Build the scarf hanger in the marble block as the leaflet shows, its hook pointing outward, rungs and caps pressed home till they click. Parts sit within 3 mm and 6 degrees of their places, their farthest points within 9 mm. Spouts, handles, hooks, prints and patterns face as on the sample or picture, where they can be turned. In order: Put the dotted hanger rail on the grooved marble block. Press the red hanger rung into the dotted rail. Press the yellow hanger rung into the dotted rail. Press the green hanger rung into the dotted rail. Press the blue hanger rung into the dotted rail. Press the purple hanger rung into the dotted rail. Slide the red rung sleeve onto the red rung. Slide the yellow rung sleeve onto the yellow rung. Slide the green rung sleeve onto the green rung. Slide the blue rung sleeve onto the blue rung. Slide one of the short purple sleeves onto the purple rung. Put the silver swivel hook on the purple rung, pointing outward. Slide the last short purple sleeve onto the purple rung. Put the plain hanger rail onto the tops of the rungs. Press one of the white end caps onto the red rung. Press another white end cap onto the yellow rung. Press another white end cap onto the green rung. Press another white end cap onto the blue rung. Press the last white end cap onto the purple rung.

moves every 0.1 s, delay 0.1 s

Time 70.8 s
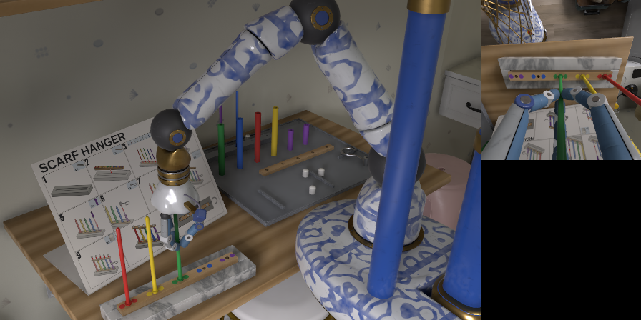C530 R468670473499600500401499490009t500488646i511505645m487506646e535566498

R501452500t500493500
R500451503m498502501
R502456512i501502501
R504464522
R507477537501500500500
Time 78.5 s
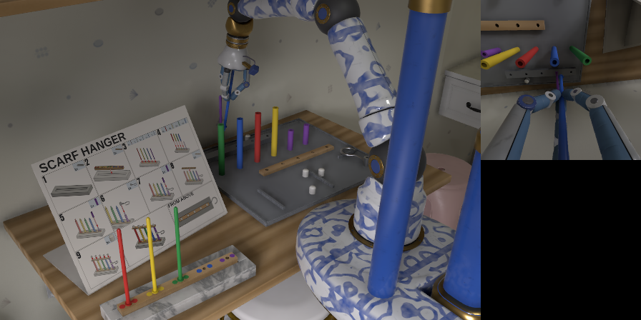C530 R491650607484598508402484491003t500491647i509506647m493505646e553574539

R484487452502500504500t500509496i489492493m509495495
R495491449502499502500t500508496i490492494m508496496
R506495447501499499500t500507496i491493494m506496496
R514497446500500497500t500508496i490492494m508496496
R516499446499500496500t500509496i489492493m509495495
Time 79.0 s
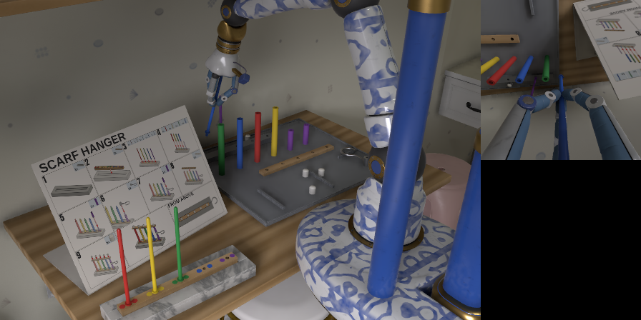C530 R486645580479597512402480490003t500491647i509506647m492504646e559561519

R515500446498500495500t500510495i488491492
R509502446498500495500
R504503445498500495500
R499504445497500496500
R496506444497499497500
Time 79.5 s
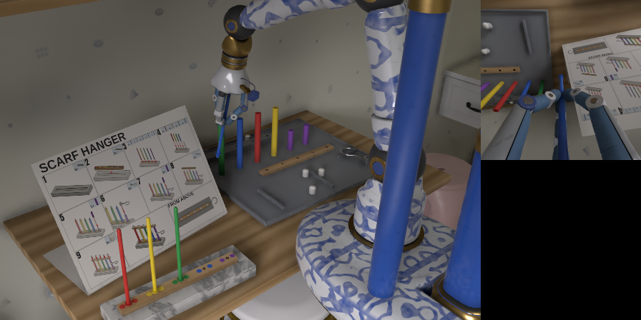C530 R491646551486598511401487490003t500491647i509506647m492504646e565556504

R494507445497499497500
R492507445497500497500
R491507445497500497500
R491508445497500497500
R492509445497500497500
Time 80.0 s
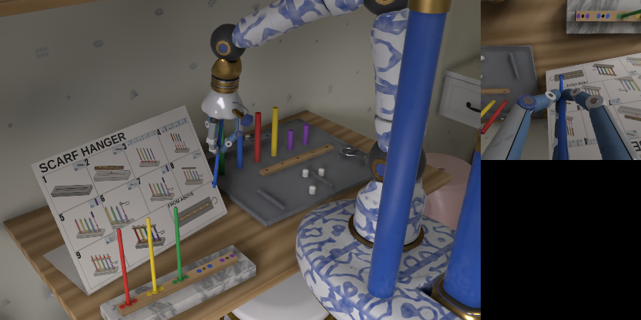C530 R487650522491599507401492490003t500491647i509506647m492504646e564555498

R491509445497499497500
R491509445497499497500
R491511446497500497500
R492515450498500497500
R492519456498500497500
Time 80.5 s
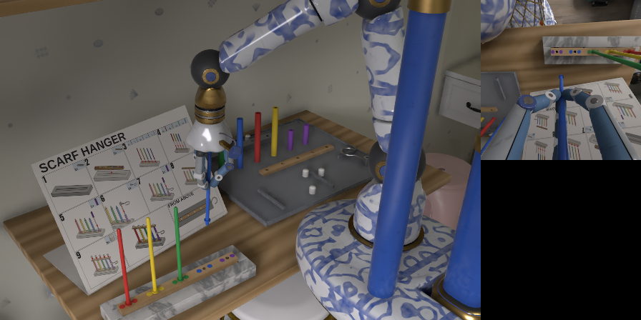C530 R482655493497600503401497490003t500491647i509506647m492504646e556557498

R494523469498500498500
R497524481
R500519492
R500512498e493503506
R500505501t500508496i490492494m508496496
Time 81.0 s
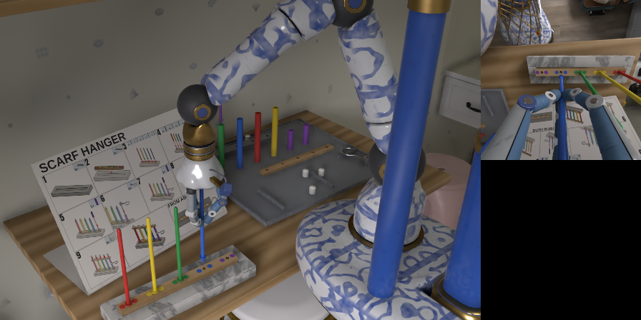C530 R480666481499600501400499490003t500491647i509506647m492504646e546561500

Rt500507497i492493495m506497497
hold
R500500500
hold
hold
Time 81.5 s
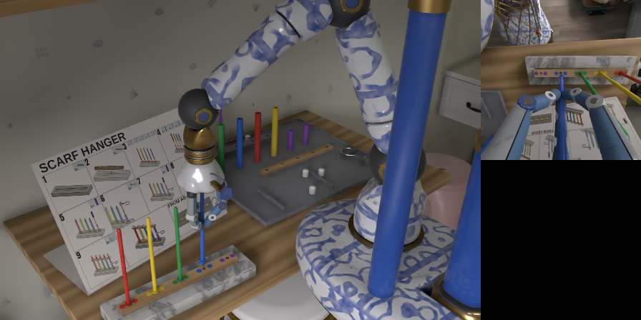C530 R480667481499600501400499490003t500491647i509506647m492505646e546561501

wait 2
R500501500499500499500
R501502501498500498500
R500504501498500498500
R500504501
R500504501499500499500
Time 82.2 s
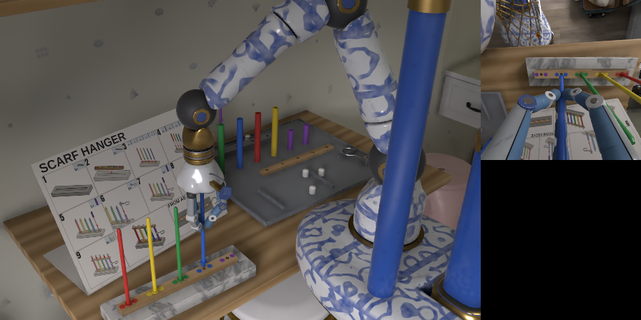C530 R480668481501600499400501490003t500491647i509506647m492505646e545562502

R500504500
R500503500
hold
hold
R500500500
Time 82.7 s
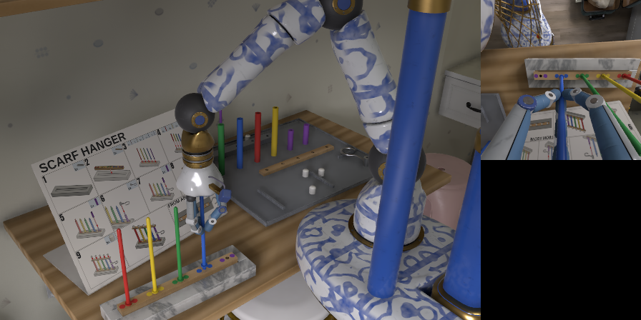C530 R480670481502600498400502490003t500491647i509506647m492505646e544562503

hold
hold
R500501500501500501500
R500502500
R500505500501500502500
R500507500502500502500
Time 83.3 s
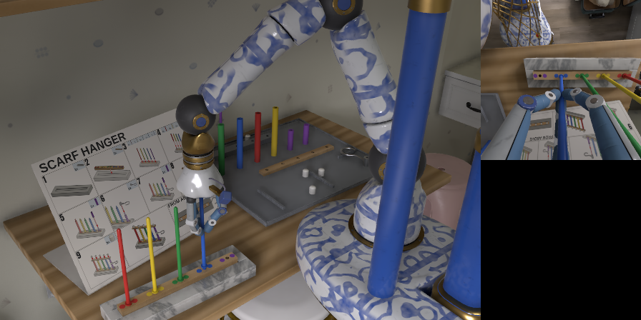C530 R480671481500600499400500490003t500491647i509506647m492505646e543562502

R500508500
R501509500
R500512500t501508495i491493494m507497496
R500514500t501509495i490492494m508496496
R500514500t501509495i489492493m510496495
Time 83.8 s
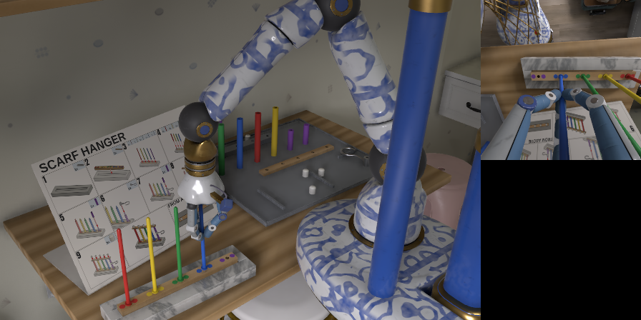C530 R480675481499600501400499490002t500493646i510505646m492505646e541563502

R501513500i488493493m511495494
R499513500i488495494m511495494
R498514501
hold
R499514500
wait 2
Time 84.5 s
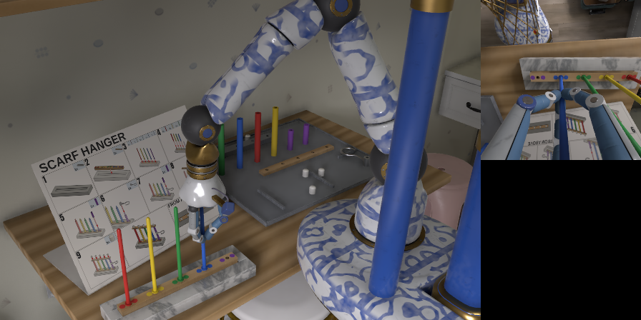C530 R480675481498600501401498490002t500492646i509503646m492504646e541563502

R499512500t500504498i494497497m505497497
R499510500t500499500i499500500m501500500
R499506500i501500500m499500500
R499501501t500499500i501501500m499501500
R499492500t500498500i502501500m499501500
R499481500t500498500i502502500m498502500
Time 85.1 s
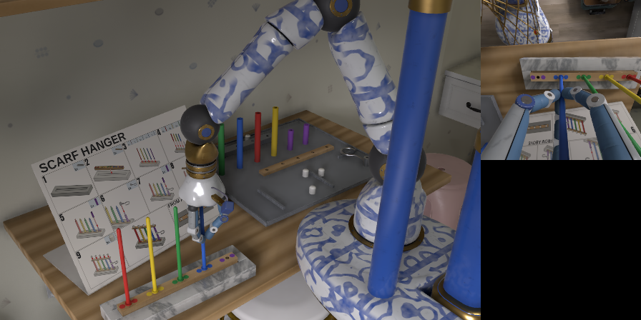C530 R480674481499600500400499490007t500489646i511504646m490505646e542563502

R500466500t500490500i507505500m493505500
R500456500t500489499i505505500
R500451501t500492500
R500450503t500498500
R501457514m499501501
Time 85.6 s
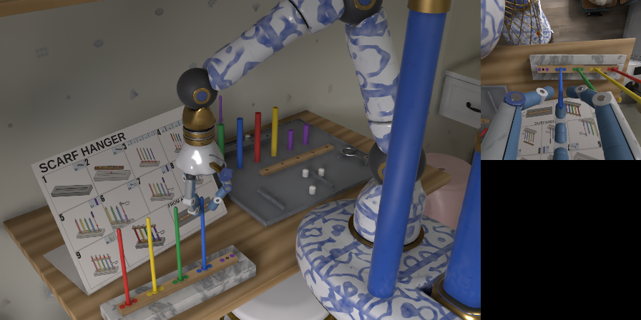C530 R480652482499600501400499490024t500479646i517509646m483509646e554558498

R501466526
R501479541501500500500
R501491550
R502499555
R502502557501500500500
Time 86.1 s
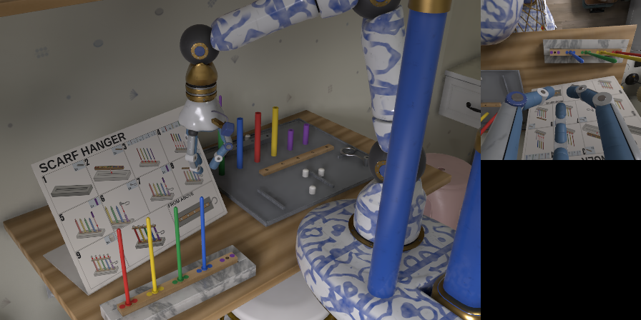C530 R481642503499600501401499490024t500480646i517509646m482510647e560556500

R502503557
R502503556501500501500
R502504556502500501500
R502504557
R502504556
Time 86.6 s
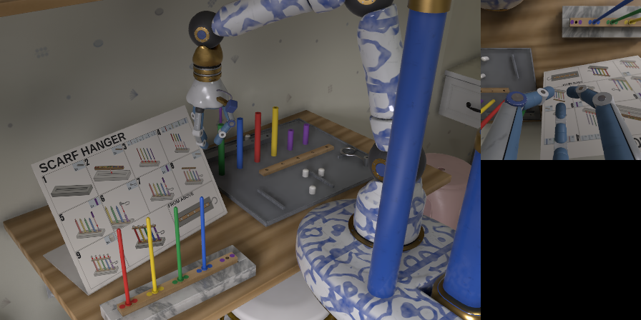C530 R482644533498600503401498490024t500480646i517509646m482510647e558558508

R502504556
R502503556502500501500
R502503556
R502503556
R501503557
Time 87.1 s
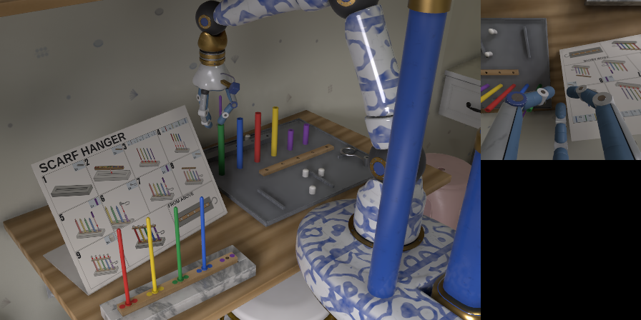C530 R484645563498600504401498490024t500480646i517509646m482510647e553563521

R501503557502500501500
R502503556
R502503556
R501503556501500501500
R501504556
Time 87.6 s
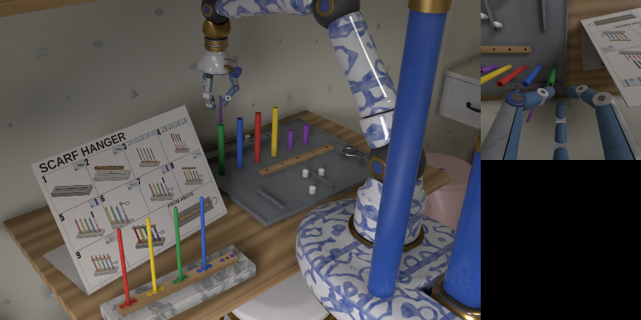C530 R485647593497600505401497490024t500480646i517509646m482510647e548575537

R502504555502500501500
R502505554
R502506550
R502506537
R502504523
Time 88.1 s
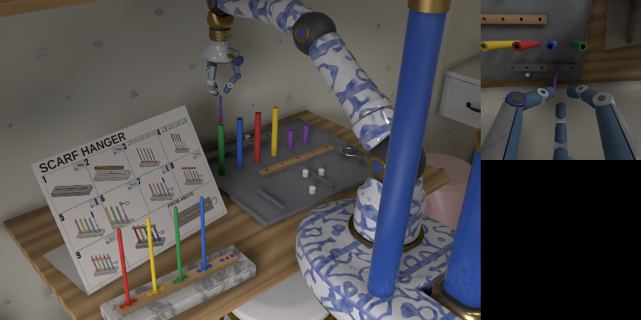C530 R487650619496600505401497490024t500480646i517509646m482510647e540595553

R501501510
R499501504
R499500501
hold
hold
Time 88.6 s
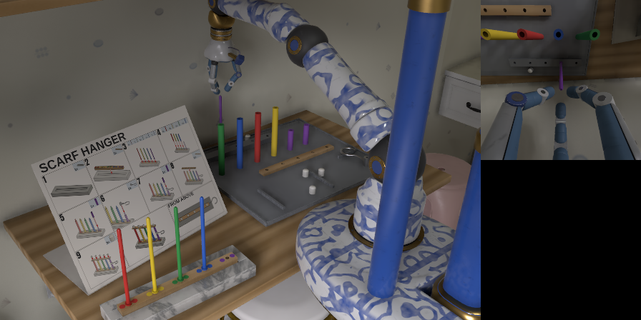C530 R487650622496600506401497490024t500480646i517509646m482510647e539600554

R500503499
R499507499t500502500i498499500m503499499
R499515500t500501500m503498499
R499523500499500499500t500505498i494497497m507496497
R500529501498500498500t500501500i500501500m499500500
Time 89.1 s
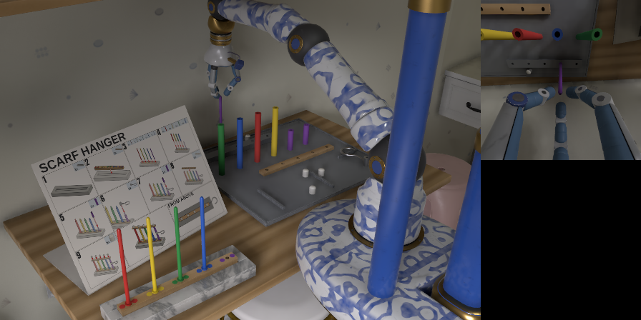C530 R487656622497600506401497490019t500482646i515508646m485508646e539600555

R500532501t500503499i497498499m503498499
R500533500498500499500t500499502i501501502m499501502
R500532500498500499500t500500501i499500500m501500500
R500527501498500499500t500504499i495497498m505497498
R500521500t500501500i501500500m499501500
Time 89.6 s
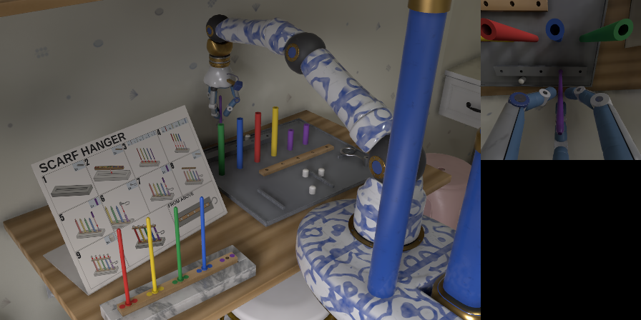C530 R487673622499600502401499490015t500484646i513508646m487507646e538606557

R500512500t500499500i502501501m498501501
R500506500500501499500
R500502500
R500501500500500500500
hold
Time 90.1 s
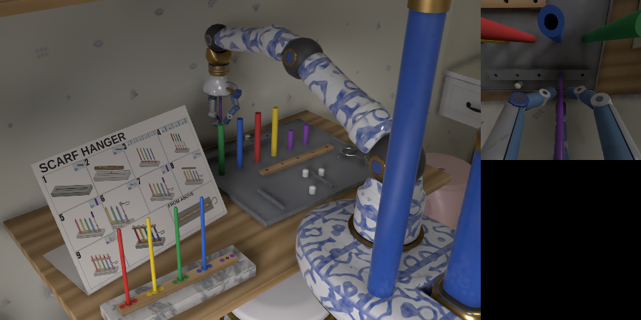C530 R487676622500600501400500490018t500483646i514508646m486508646e537608558

Rt500503500i498499500m502499500
Rt500505500i496498500m504498500
hold
Rt500505500i496498500m504497500
Rt500505500i496497500m504497500
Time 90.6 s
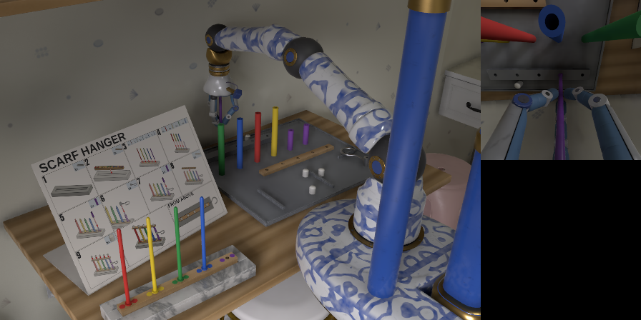C530 R487676622500600501400500490009t500488646i511507646m489506647e537608558

Rt500505500i496497500m504497500
Rt500499500i500499500m505498500
Rt500502499i498498499m502499499
Rt500505497i493496496m505497496
Rt500510495i489494493m508495494
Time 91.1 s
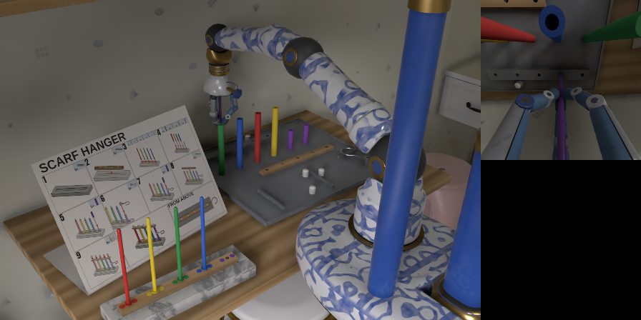C530 R487676622500600501400500490005t500489647i510506647m492504647e537608558

Rt500508497i491495495m507496496
Rt500507497
hold
Ri492494495
hold
R500499500
R500496500
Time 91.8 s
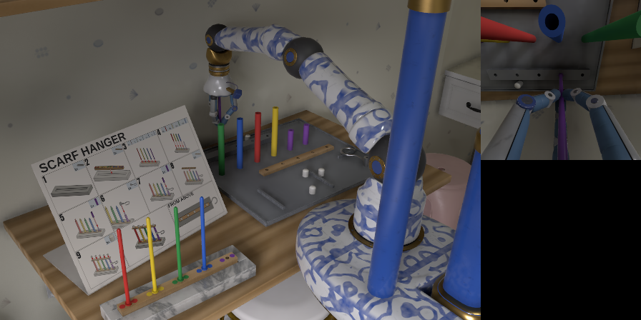C530 R487676622500600501400500490003t500491647i509506647m492504646e537608558

R500492499
R499484496
R497477490
R492474478500500501500
R489475465500500502500
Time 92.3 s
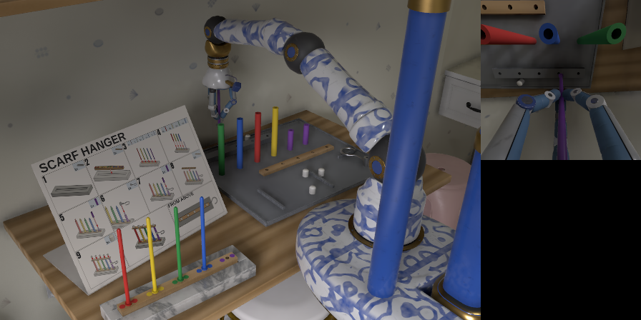C530 R485668617499600502400499490003t500491647i509506647m492504646e538601555

R487478455500500503500i492493495m508496496
R488481449499500503500e514459476
R494484446t500508496i491492494m509496495
R501487445i490492493m509495494
R509489445500500499500t500509495i489491493m510495494
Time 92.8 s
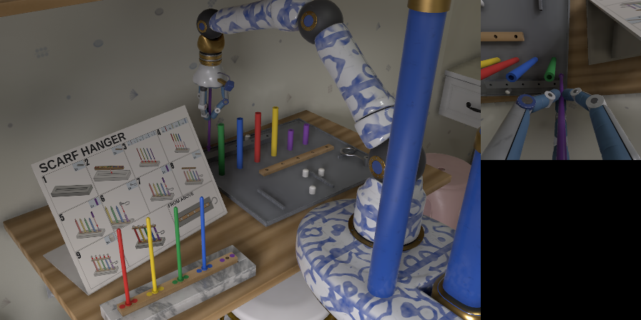C530 R480659591495600502401496490003t500491647i509506647m493504646e545579541

R515490446500500497500
R519491447500500497500i489492493
R520493447500499497500
R517495446499499497500
R513496444499500497500
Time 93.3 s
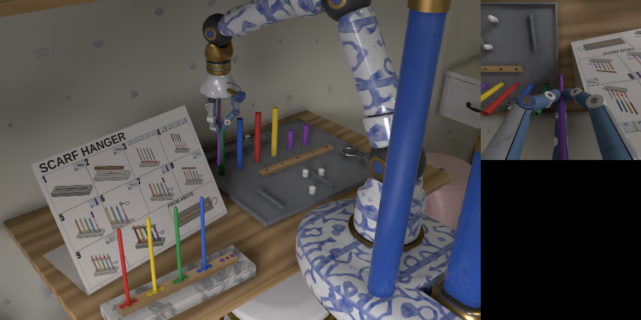C530 R489655563499600503401500489003t500491646i509505647m493504646e554564522

R509498444
R506500443
R504501443498500500500
R503501443
R502502443
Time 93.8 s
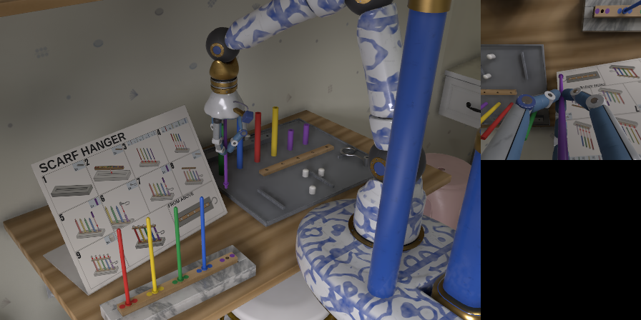C530 R492655533500600503401500490003t500491646i509505647m493504646e560557506

R502502443
R501503443
R501505443
R501508445498500501500
R501512449
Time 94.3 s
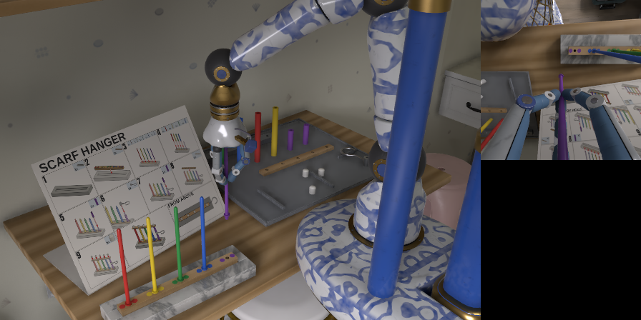C530 R492658503500600502401500490003t500491646i509505647m493504646e563555497

R501518460
R499521473i489491493m508495495
R499518487
R500512495
Rt501508496i491492494m507496496
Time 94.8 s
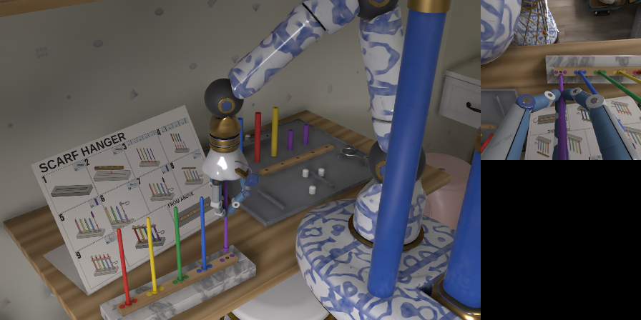C530 R492667490499600501401499490003t500491646i509505647m493504646e558557498

R500502501t501506497i492494495m505498497
Rt501506497
Rt501507497i491493495
Rt501507497
hold
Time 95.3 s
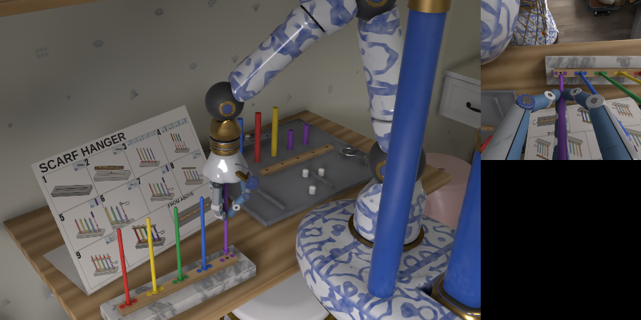C530 R492667490499600501401499490003t500491647i509505647m493504646e558557499

hold
hold
R501501500
R501502500
R501504500499500500500t501507496m504497497
R501504501
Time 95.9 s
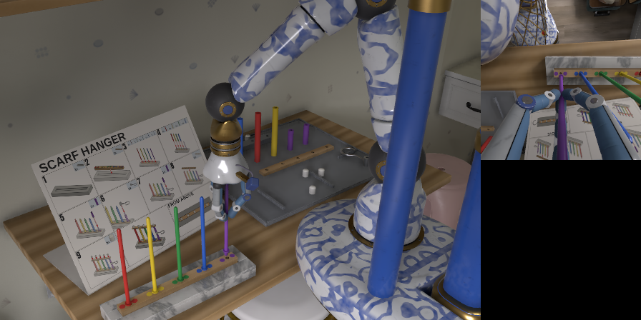C530 R492668490499600500401499490003t500491647i509505647m492504646e557557499

R501505501
R500504501
R500503500
R500502500i490492494m506496498
R500500500t501509496i489491493m508495497
Rt501509495i488491492m508495496
